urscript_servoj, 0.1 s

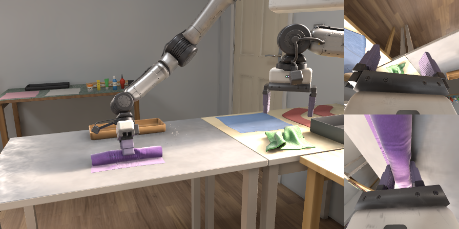R joints -1 41 -3 54 78 -53 8, 366 -555 29, 33 30 -90, -66 -60 -44, 36. L joints 43 10 -78 99 45 -97 80, 377 -45 226, 0 0 -100, 0 -100 0, 94. Torso joints 549. Base. Camera 1174 11 409, -87 -42 -25, -43 90 -2
servoj([-0.0126, 0.7085, -0.0598, 0.9410, 1.3644, -0.9329, 0.1343]) # right
rq_move(156) # right
servoj([0.7534, 0.1821, -1.3565, 1.7288, 0.7791, -1.7003, 1.4021]) # left
rq_move(0) # left
set_torso([0.549])
set_base([0.000, 0.000, 0.0000])

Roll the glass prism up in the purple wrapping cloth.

servoj([0.0237, 0.7518, -0.1996, 1.0252, 1.1207, -0.9657, 0.4383]) # right
rq_move(173) # right
set_base([0.000, 0.000, 0.0001])
